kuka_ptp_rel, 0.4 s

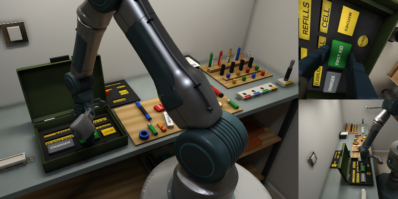R joints -23 39 115 4 31 -72, 456 188 888, -10 0 -100, -99 -3 10, 49. Torso joints 244. Base. Camera -265 309 1572, 73 -37 -57, -44 -90 2

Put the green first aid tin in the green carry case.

PTP_REL {A1 -0.08, A2 0.28, A3 -0.06, A4 -0.04, A5 -0.09, A6 0.11}
GRIP(64.3)
